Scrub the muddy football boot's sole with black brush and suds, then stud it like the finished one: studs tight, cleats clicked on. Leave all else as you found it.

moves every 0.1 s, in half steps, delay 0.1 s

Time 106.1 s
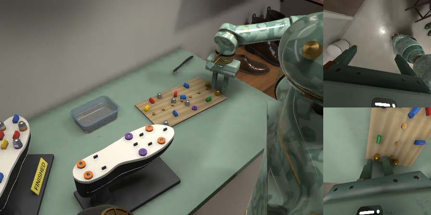C541 R553687494500600500412500548028e621612478 L506622218501600500523500597110e482576286

R499526498e495510503
R500526500
R500516500
hold
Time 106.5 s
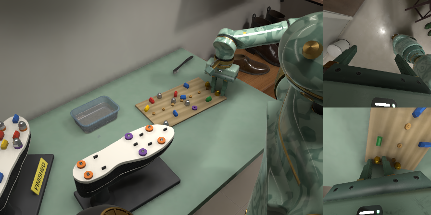C541 R553692494500600500412500548028e620614479 L506622218501600500523500597110e482576286

hold
R500498500500500500472
hold
hold
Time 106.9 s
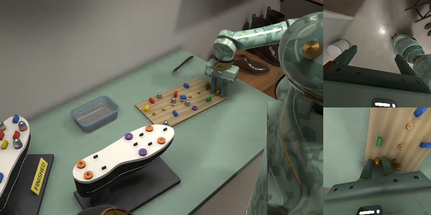C541 R553692494500600500412500548017e620614479 L506622217501600500523500597110e482576286

hold
hold
hold
R500482500
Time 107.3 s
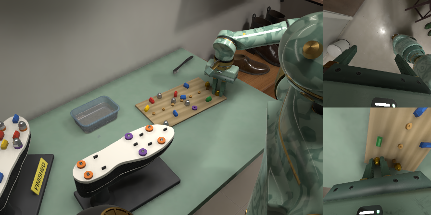C541 R553692494500600500412500548017e620614479 L506622217501600500523500597110e482576286

R499464498
R483448477500492500500
R464440456500482500500
R446442436501476498500
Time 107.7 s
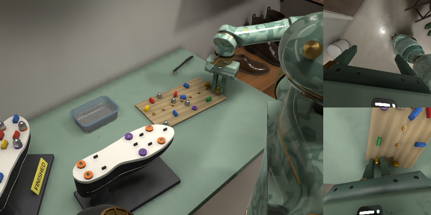C541 R551684491499600500411499545017e619612479 L506622218501600500523500597110e482576286

R437450426501472498500e450500526
R432456420498468499500e435504528
R432456418498468499500
R432456418498468499500
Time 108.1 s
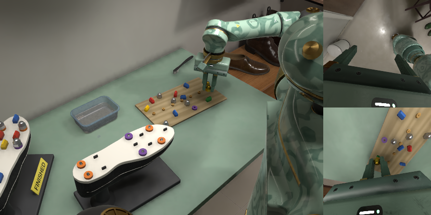C541 R537674476500600500403500525017e606612485 L506622218501600500523500597110e482576286

R432456418499468502500
R432456420499470502500
R432456420500470500500
R432456420498468499500
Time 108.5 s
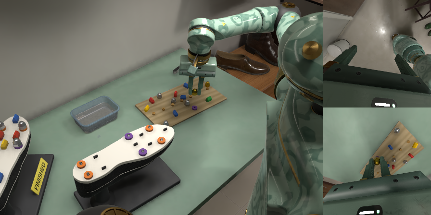C541 R522664459500600501400500503017e585609489 L506622218501600500523500597110e482576286

R434458421498468499500e388474494
R432456418498470501500e390472486
R434456421499470502500
R434456421500468500500
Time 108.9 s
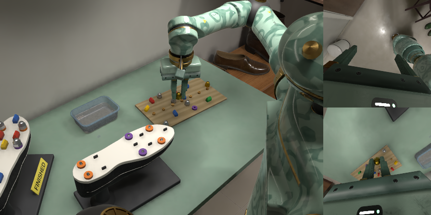C541 R508655442500600500402500480017e561604486 L506622217501600500523500597110e482576286

R432456420500468500500
R432458420499470502500
R432464418498470501500
R431476416498468501500
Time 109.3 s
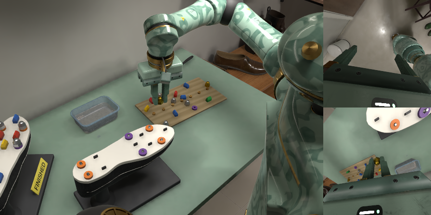C541 R493646425500600501409501458017e539598476 L506622217501600500523500597110e482576286

R427490415499468502500
R427498415499470502500
R427500415499470502500
R425500414499468502500
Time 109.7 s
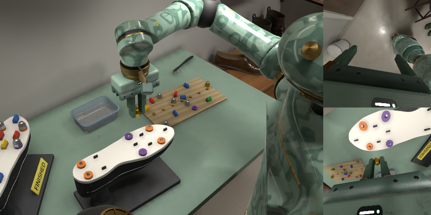C541 R478644407501600500421501439017e522595460 L506622217501600500523500597110e482576286

R425498414499468502500
R425500414498470501500
R427500417499470502500
R430504420499470504500
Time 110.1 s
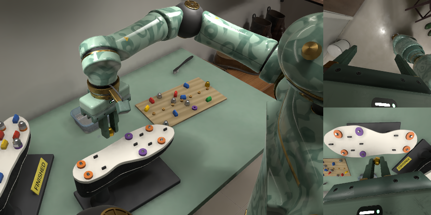C541 R462644389501600500437501422017e510593438 L506622217501600500523500597110e482576286

R436508428499472504500
R453518451499482502500
R474524475499490502500
R489518493
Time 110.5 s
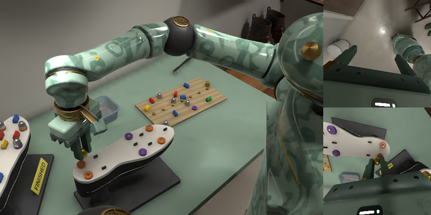C541 R450646376501600500451501413017e505595422 L506622217501600500523500597110e482576286

R498508501
hold
hold
hold
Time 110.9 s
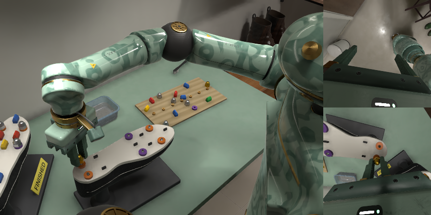C541 R450648375500600500452500412017e505595422 L506622217501600500523500597110e482576286

R501502502
R503508503
R503510503
R501508502
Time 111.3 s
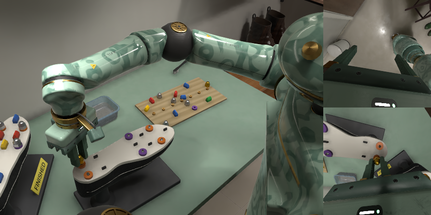C541 R450649376500600500452500412017e505596422 L506622217501600500523500597110e482576286

R500506500
R502502501
hold
hold
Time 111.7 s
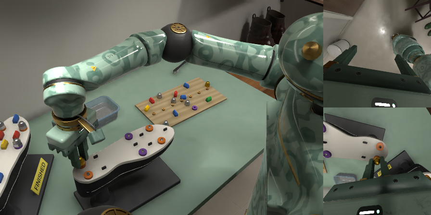C541 R450650376500600500452500412017e505596423 L506622217501600500523500597110e482576286

R502500501500546500500
R500498500500592500500e499512502
R500498500501612498500
R500498500501614498500
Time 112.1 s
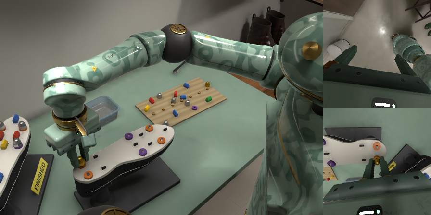C541 R450650376500600500420500440017e505598423 L506622217501600500523500597110e482576286

R499498502500616500500
R499498502500614500500e499518504
R499498502501614498500
R499498502501614498500
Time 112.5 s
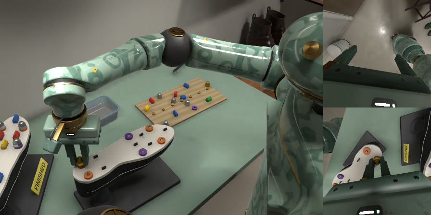C541 R450650376500600500402500519017e504601423 L506622217501600500523500597110e482576286

R499498502500614500500
R499498502500616500500
R499498502501616498500
R499498502501614498500e499520498
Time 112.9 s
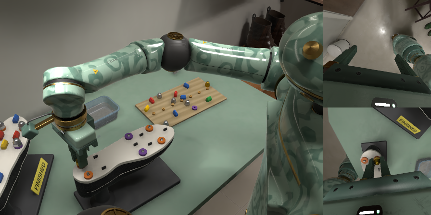C541 R450650376500600500449500586017e504604422 L506622217501600500523500597110e482576286

R499498502500614500500
R499498502500614500500
R499498502501614498500
R499498502501614498500
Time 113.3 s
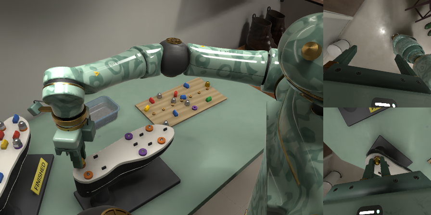C541 R450650376500600500529500596017e503608422 L506622217501600500523500597110e482576286

R499498502500614500500
R501498502500614500500e499500502
R501498502501614498500
R501498502501614498500e500496500
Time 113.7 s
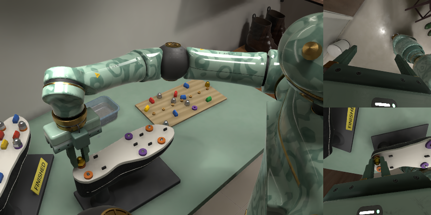C541 R450650376500600500590500543017e504609422 L506622217501600500523500597110e482576286

R501498502501614498500e500494500
R501498502501608498500
R501498502501572498500
R501498502501530498512
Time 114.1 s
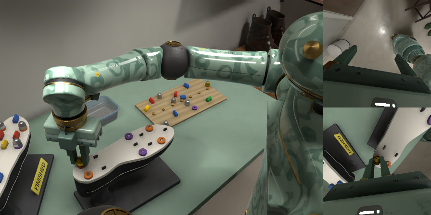C541 R450650376500600500594500467017e504609422 L506622217501600500523500597110e482576286

hold
R502498501500500500500
hold
hold
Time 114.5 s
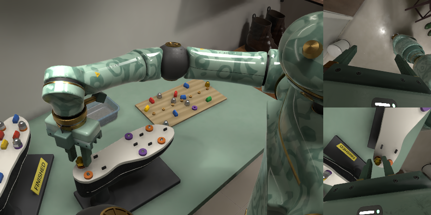C541 R450650376500600500592500461029e504609422 L506622218501600500523500597110e482576286

hold
hold
hold
hold
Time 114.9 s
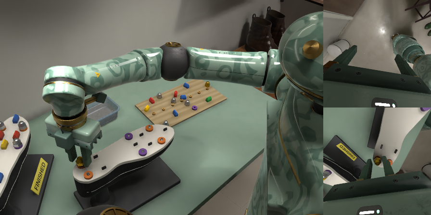C541 R450650376500600500592500461029e504609422 L506622217501600500523500597110e482576286

hold
hold
R501498496500454500500
R501498496500408500500
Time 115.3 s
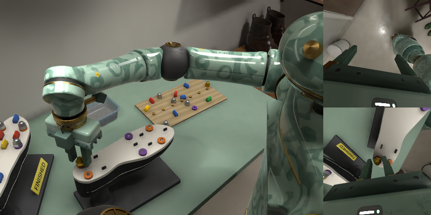C541 R450650376500600500593500464029e504609422 L506622217501600500523500597110e482576286

R501498498501388502500
R502500501499386502500
R502500501499386502500
R500498500499386502500
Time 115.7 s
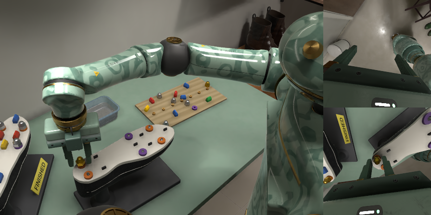C541 R450650376500600500590500543029e504604422 L506622217501600500523500597110e482576286

R500498500499386502500
R502498501499386502500
R502498501499384502500
R502498501500384500500
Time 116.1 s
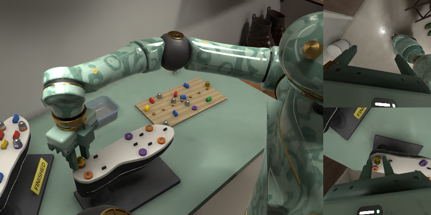C541 R450650376500600500529500596029e504601423 L506622217501600500523500597110e482576286

R500498500500386500500
R500500500499386502500e500494500
R500498500499386502500
R502500501499388502500
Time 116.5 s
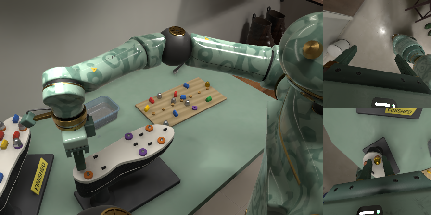C541 R450650376500600500449500586029e504599422 L506622217501600500523500597110e482576286

R502498501499386502500
R502498501500384500500
R500498500500384500500
R500500500499386502500
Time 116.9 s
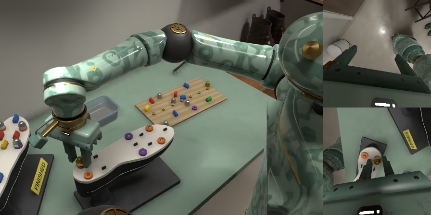C541 R450650376500600500402500520029e505596422 L506622217501600500523500597110e482576286

R500500500499386502500
R502498501500390500500
R502498501500420500500
R502498501500458500470
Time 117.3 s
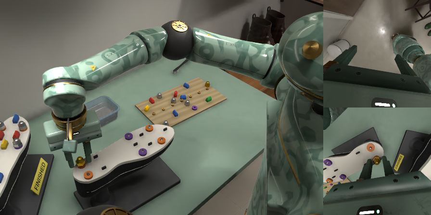C541 R450650376500600500417500444029e505594422 L506622217501600500523500597110e482576286

R502498501500524500500e499508504
R502498499500582500500
R501500498500610500500
R502500499500616500500
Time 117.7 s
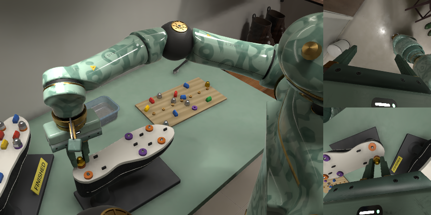C541 R450650376500600500405500469017e505595422 L506622218501600500523500597110e482576286

R502500499501614498500
R502500499499614498500
R502498499498614499500
R502498499500616500500e498516501
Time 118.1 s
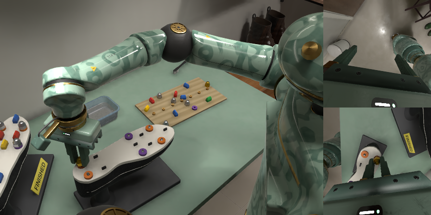C541 R450650376500600500413500549017e505597423 L506622218501600500523500597110e482576286

R502498499501616498500
R502498499499614498500
R502498499498612499500
R502498499499614498500
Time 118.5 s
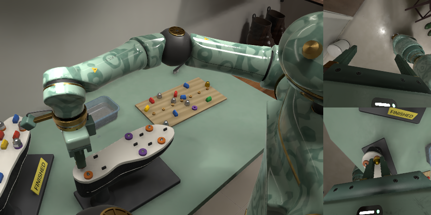C541 R450650376500600500478500598017e504600423 L506622217501600500523500597110e482576286

R502498499499616498500
R502498499501614498500
R502498499501614498500e500520500
R502498499500614500500
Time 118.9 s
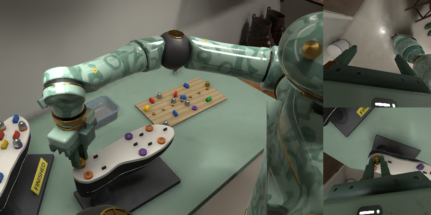C541 R450650376500600500557500582017e504603423 L506622218501600500523500597110e482576286

R502498499500614500500
R502498499499614498500
R502498499499616498500
R502498499499616498500
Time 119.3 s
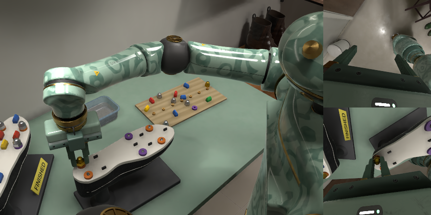C541 R450650376500600500599500512017e504606422 L506622217501600500523500597110e482576286

R502498499501614498500
R502498499501614498500
R502498499499614498500
R502498499498612499500
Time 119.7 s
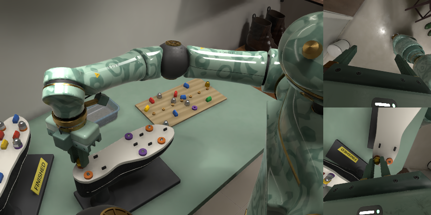C541 R450650376500600500576500435017e504609422 L506622217501600500523500597110e482576286

R502498499500602500500
R502498499501584498512
R502498499498550499500
R502498499498518499500
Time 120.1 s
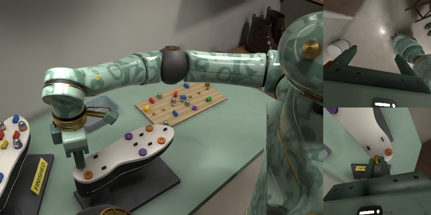C541 R450651376500600501518501402017e503612421 L506622218501600500523500597110e482576286

hold
hold
hold
R500500500500500500500
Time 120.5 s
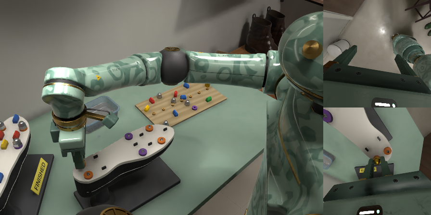C541 R450650376500600500515500401029e503612421 L506622217501600500523500597110e482576286

hold
hold
R502498501
hold
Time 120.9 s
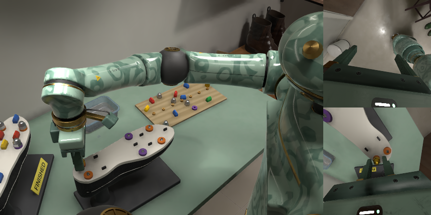C541 R450651376500600500515500401029e503612421 L506622217501600500523500597110e482576286

hold
hold
R502500501500454500500
R501500502500408500500
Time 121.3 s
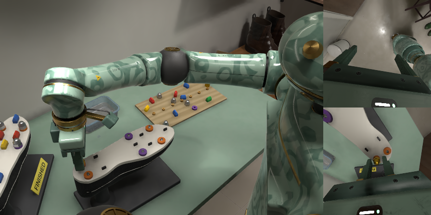C541 R450651376500600500518500402029e503611421 L506622217501600500523500597110e482576286

R499498502499386502500
R500498500499386502500
R502498501499386502500
R502498501500386500500
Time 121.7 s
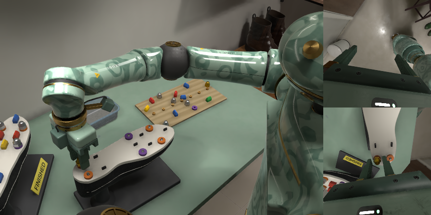C541 R450651376500600500584500445029e504607422 L506622217501600500523500597110e482576286

R502498501499384502500
R501498498499384502500
R500498500499386502500
R502498501499386502500
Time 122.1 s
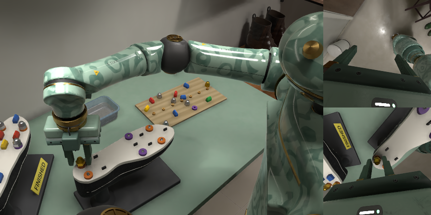C541 R450650376500600500597500525029e504603423 L506622217501600500523500597110e482576286

R502498501499386502500
R502500501500386500500e501492498
R500500500499386502500
R500500500499386502500
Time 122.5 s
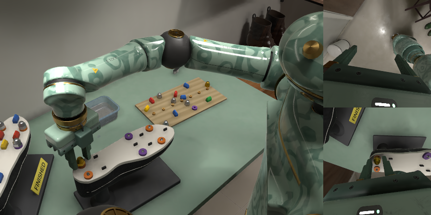C541 R450651376500600500546500589029e504601423 L506622217501600500523500597110e482576286

R502498501499386502500
R502498501499386502500
R500498500499386502500
R500498500499384502500
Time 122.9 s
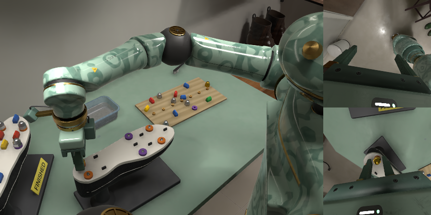C541 R450651376500600500465500594029e505598423 L506622217501600500523500597110e482576286

R502498501499386502500
R502498501499386502500
R502500501500386500500
R500500500502386501500
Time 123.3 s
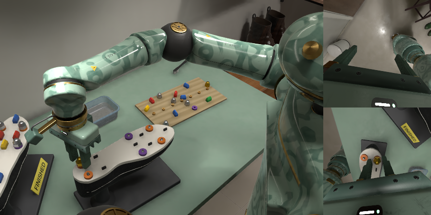C541 R450651376500600500407500537029e505595422 L506622217501600500523500597110e482576286

R500498500499386502500
R502498501499388502500
R502498501499396502500
R500498500500418500470e502502501
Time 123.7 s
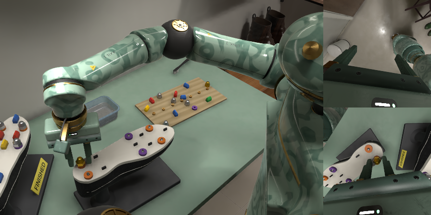C541 R450651376500600500409500458029e505593422 L506622217501600500523500597110e482576286

R500498500500494500500
R502500501501570498500
R502500501501608498500
R502500501501614498500
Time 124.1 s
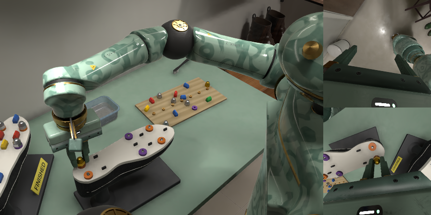C541 R450650376500600500406500467017e505594422 L506622217501600500523500597110e482576286

R502500501500616500500
R502500501500616500500
R502500501501614498500
R500500500501614498500
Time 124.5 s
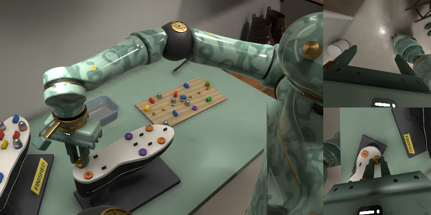C541 R450650376500600500412500548017e505596422 L506622217501600500523500597110e482576286

R500500500501616498500e499518502
R500500500500614500500
R500500500498614499500
R500500500498614499500
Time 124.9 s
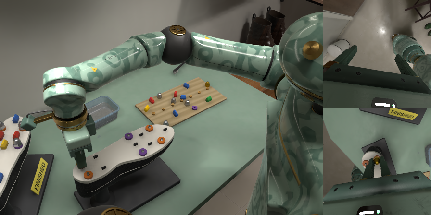C541 R450650376500600500477500597017e504599423 L506622217501600500523500597110e482576286

R500500500501614498500
R500500500501614498500
R500500500501614498500
R500500500500616500500
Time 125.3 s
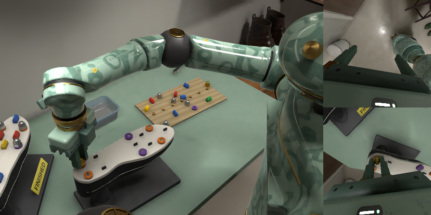C541 R450651376500600500556500583017e504601423 L506622217501600500523500597110e482576286

R500500500500616500500e499520502
R502500501501614498500
R502500501501614498500
R502500501501616498500
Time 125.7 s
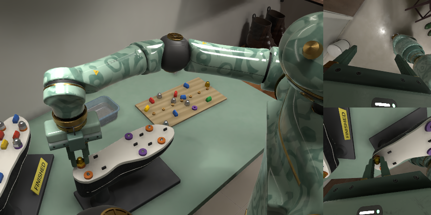C541 R450651376500600500599500515017e504605423 L506622217501600500523500597110e482576286

R502500501501616498500
R502500501499614498500
R502500501499614498500e499524498
R502500501501612498500
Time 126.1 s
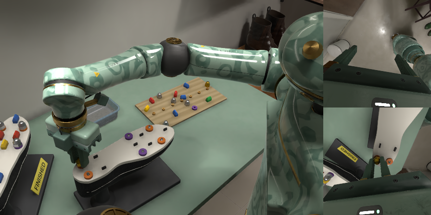C541 R450651376500600500577500436017e504608422 L506622217501600500523500597110e482576286

R502500501501596498500
R502500501498574499512
R502500501498544499500
hold
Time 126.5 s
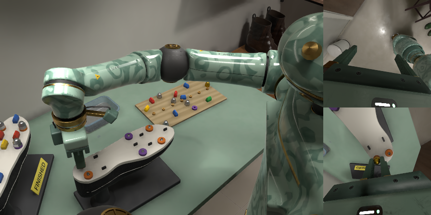C541 R450651376500600500524500403029e503611422 L506622217501600500523500597110e482576286

hold
hold
R502498501500500500500
hold
